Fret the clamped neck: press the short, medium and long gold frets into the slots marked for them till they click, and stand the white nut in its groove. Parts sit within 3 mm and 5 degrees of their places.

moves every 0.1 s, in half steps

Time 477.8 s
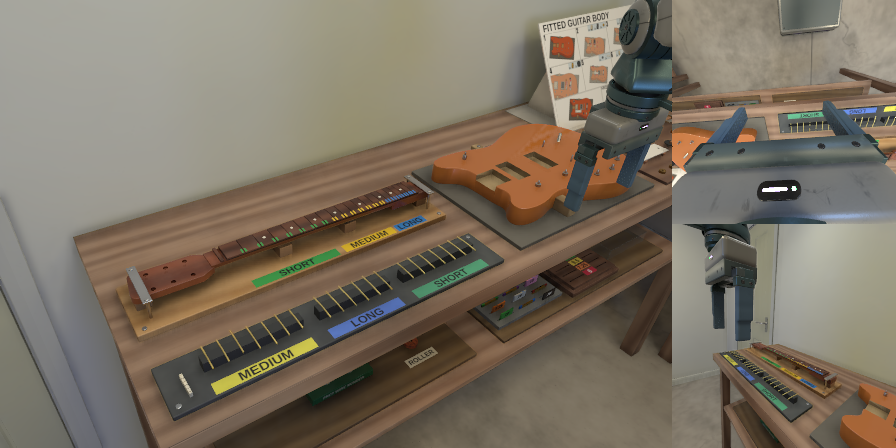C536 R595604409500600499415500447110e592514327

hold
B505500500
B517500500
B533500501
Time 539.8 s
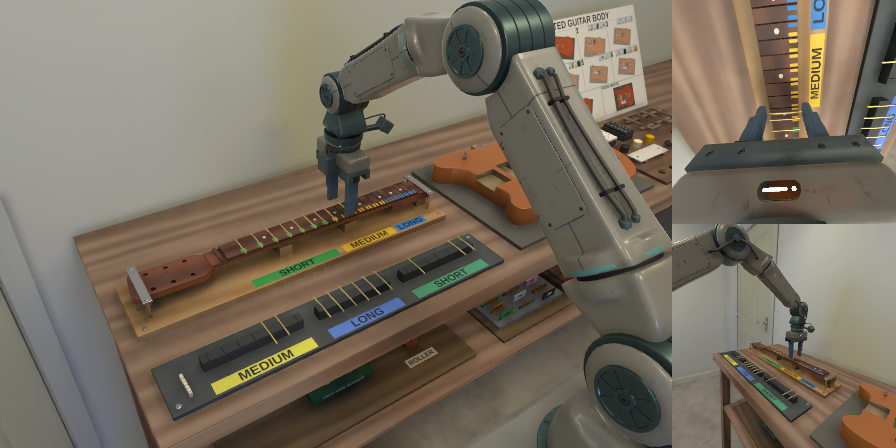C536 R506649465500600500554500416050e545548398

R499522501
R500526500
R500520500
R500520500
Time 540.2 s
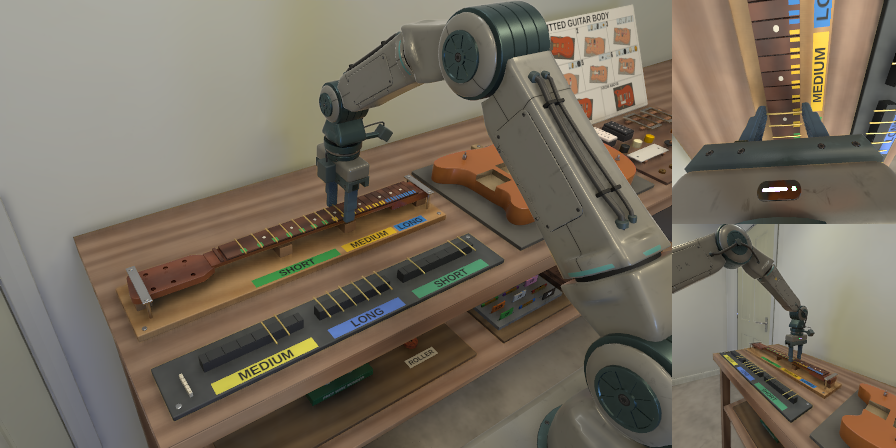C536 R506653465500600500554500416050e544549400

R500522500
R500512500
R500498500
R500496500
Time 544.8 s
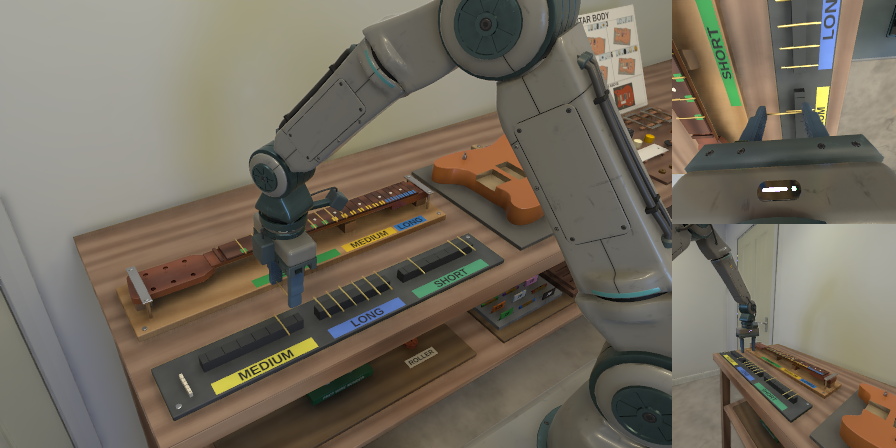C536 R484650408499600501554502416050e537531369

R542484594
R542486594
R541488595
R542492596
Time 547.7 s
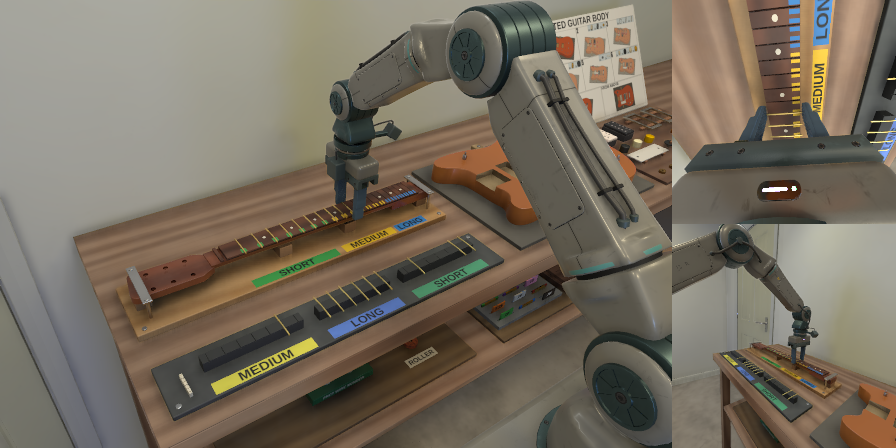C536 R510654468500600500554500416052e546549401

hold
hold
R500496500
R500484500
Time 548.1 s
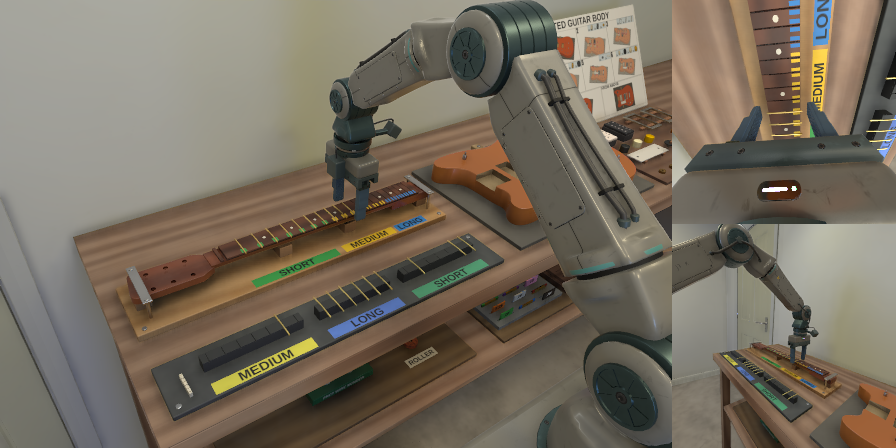C536 R510653468500600500554500416065e546549401

R496474487
R487472462
R473476433
R465482414
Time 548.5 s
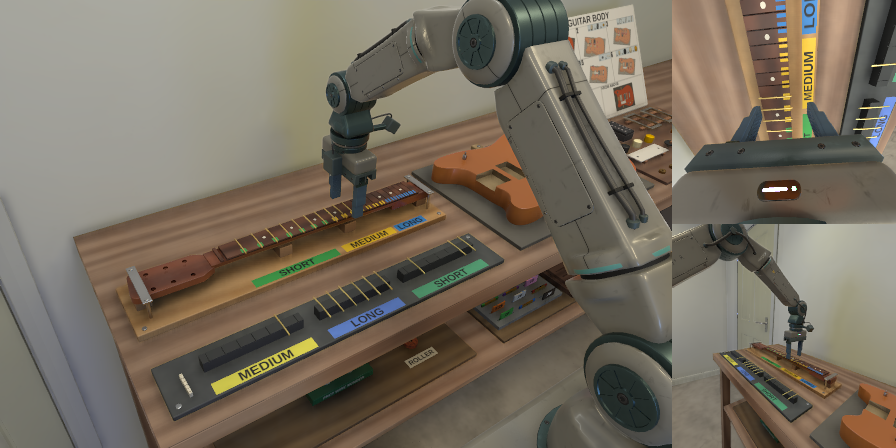C536 R507647461500600501553501416065e546543395

R461490404
R462496399
R461500398
R459502399
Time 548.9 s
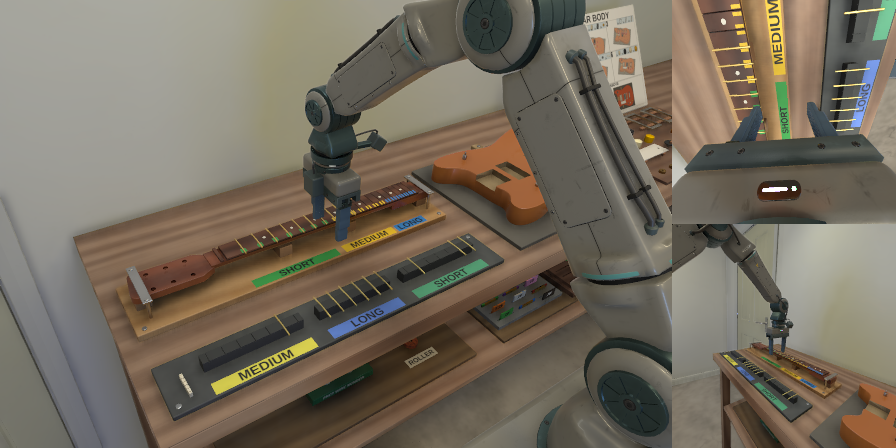C536 R499646440500600501554501416065e544535384

R459506399
R461508401e480482452
R461512401e479484453
R461514401499500501500e479488456
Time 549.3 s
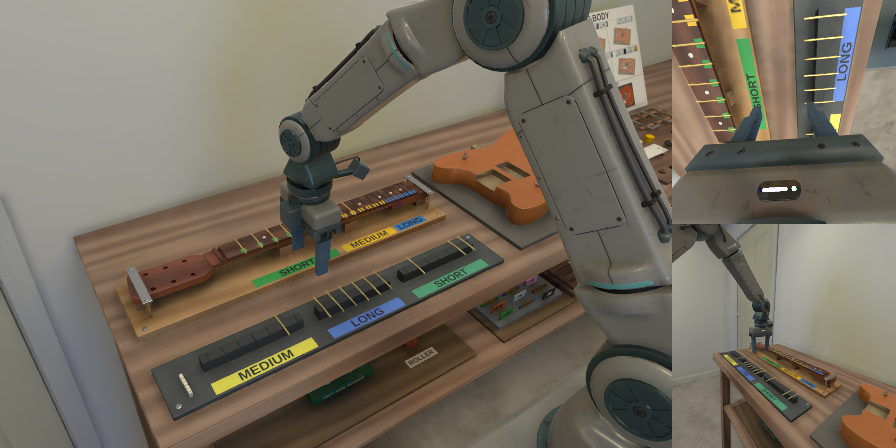C536 R491648420500600501553501416065e540531374

R464522404
R464528409
R471536425
R479540448
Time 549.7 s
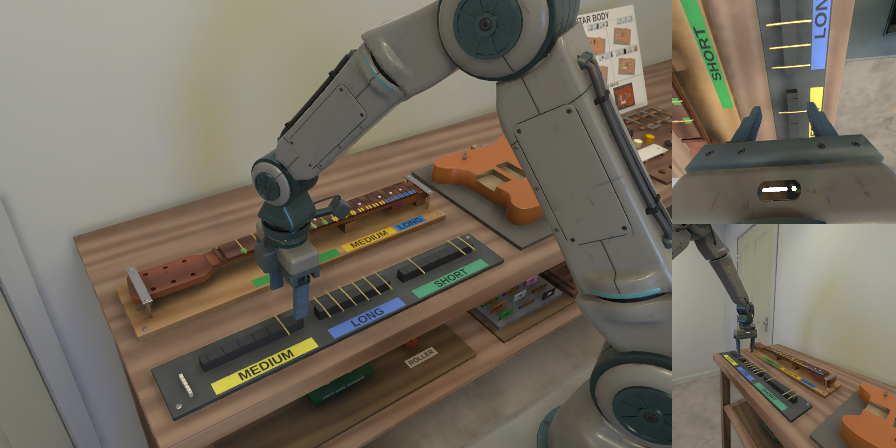C536 R484653401500600501553501415065e535531367

R489540472
R496534490
R500524497
hold
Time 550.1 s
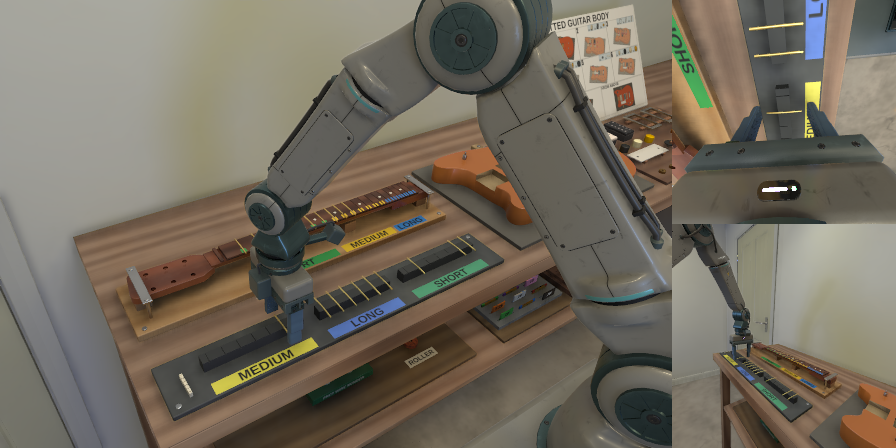C536 R482661397500600500553500415065e531534368

hold
hold
R500500500500500500460
R500500500500500500460
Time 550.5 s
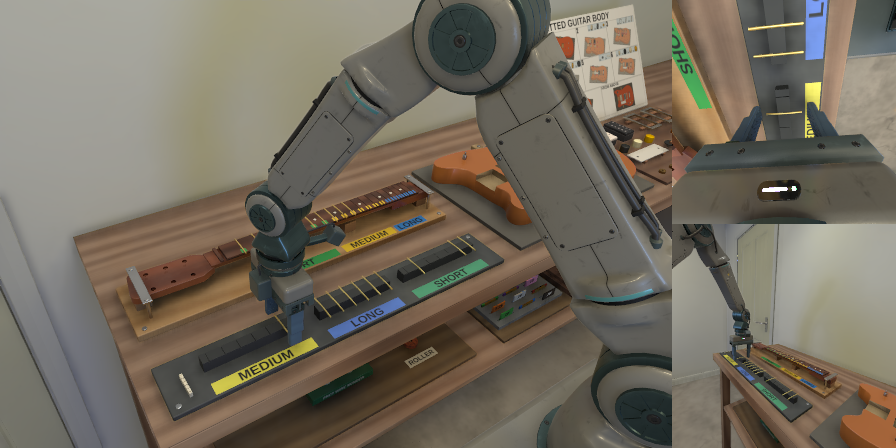C536 R483661397500600500553500415052e531534368

R500500500500500500460
R501500501500500500490
R501494501500500500490
R500482500500500500490
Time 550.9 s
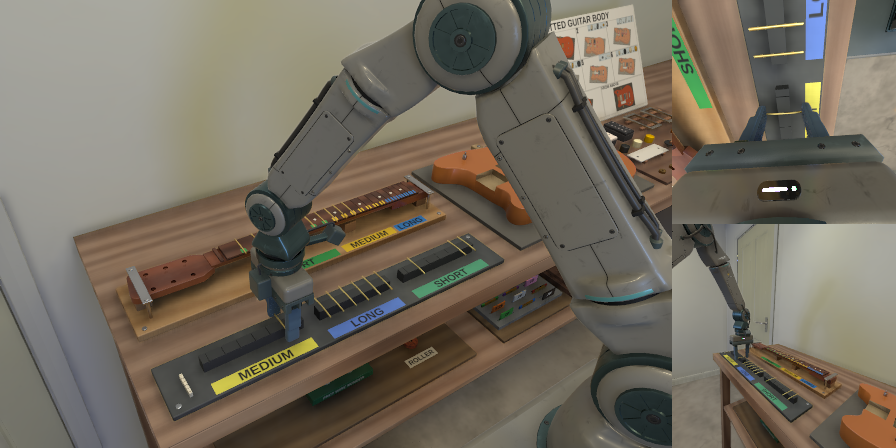C536 R483660397500600500553500415050e531534368

R504468513
R514456534
R527456561
R538462586
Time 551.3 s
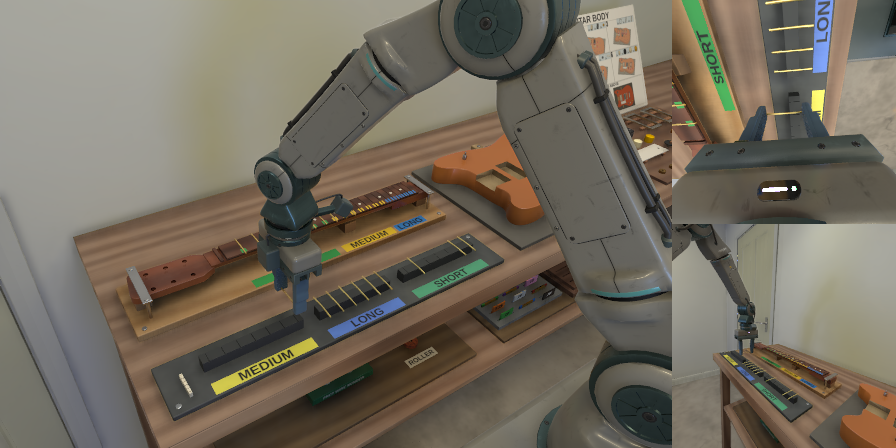C536 R486652406500600500553500415050e536531368

R545472599
R546480606
R546484606
R548488608
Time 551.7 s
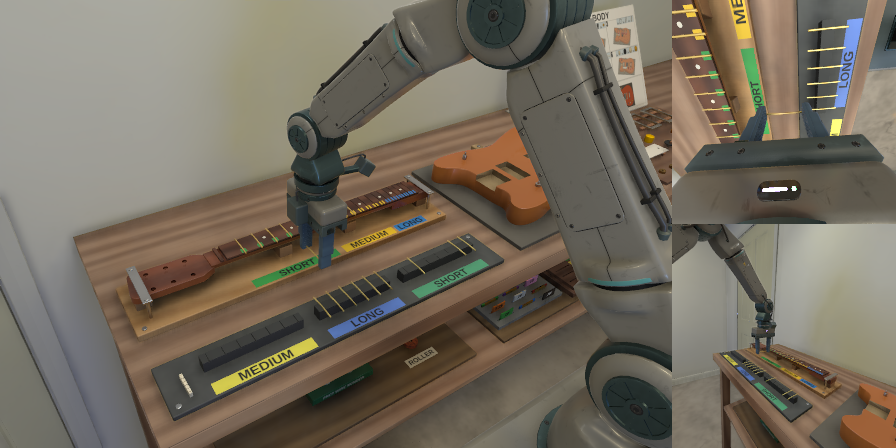C536 R496647428500600500553500416050e542532377

R548490608
R548494608e511526548
R545496608
R545500608
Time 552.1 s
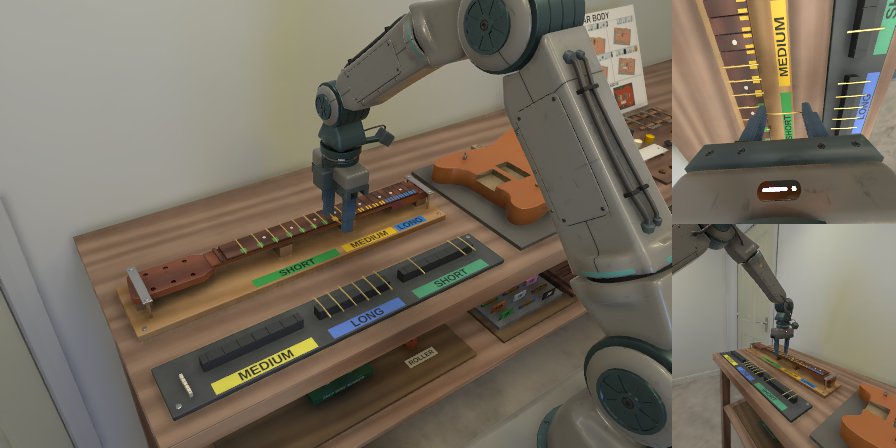C536 R505646450500600500554500416050e545537388

R545504602
R541508592
R532512572
R522516551501500499500
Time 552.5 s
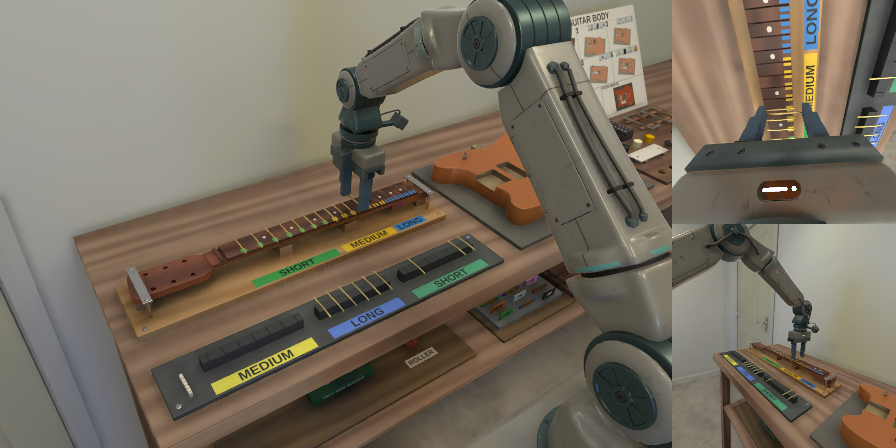C536 R513648468500600500553500415050e549546399

R514514528
R506508511
hold
hold
hold
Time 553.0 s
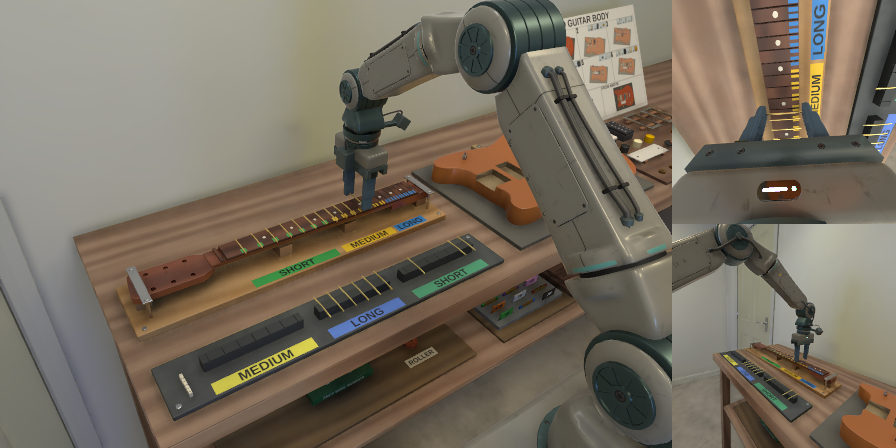C536 R514650471500600500553500416050e549548401

R499508499
R499518499
R500522500
R500520500
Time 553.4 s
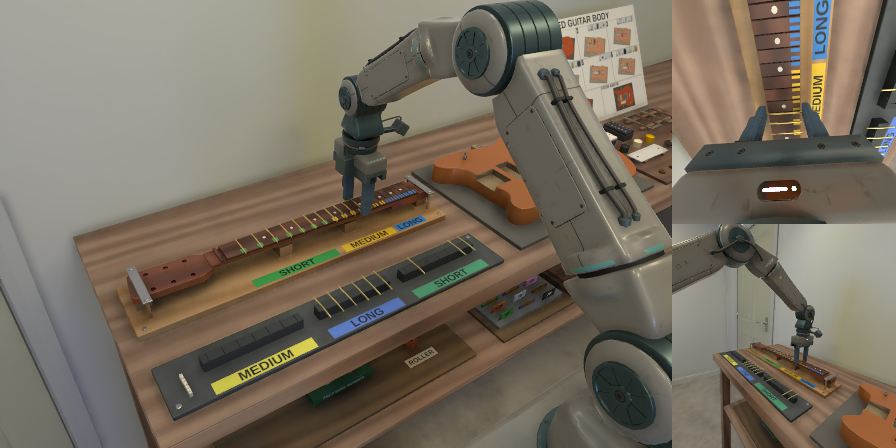C536 R514653470500600500553500416050e548549402

R500520500
R500522500
R500510500
R500498500
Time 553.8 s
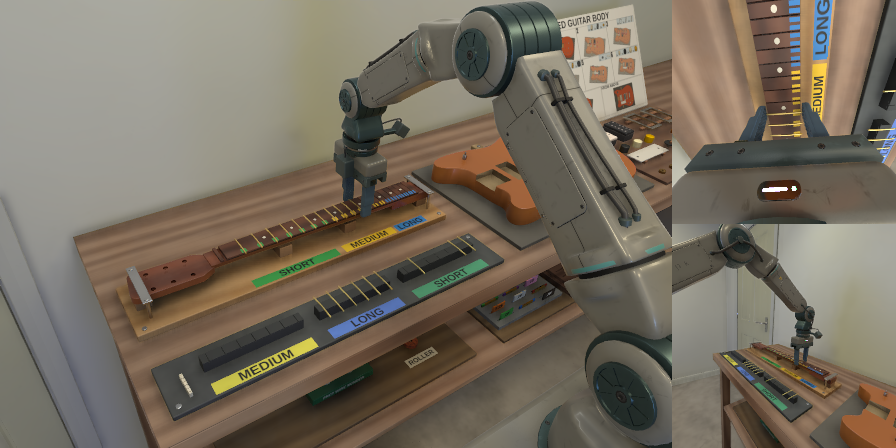C536 R514654470500600500554500416050e548550403

R500494500
hold
hold
R500494500500500500515
hold
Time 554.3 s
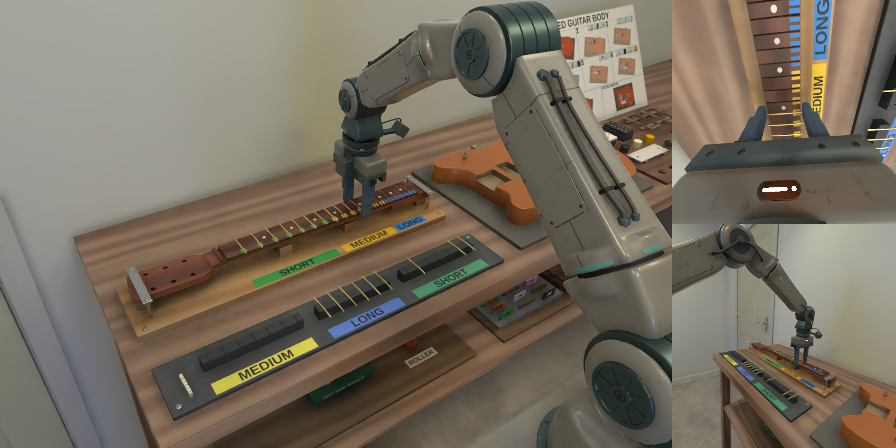C536 R514653471500600500553500416064e548550402

hold
hold
R500494500
R500482500
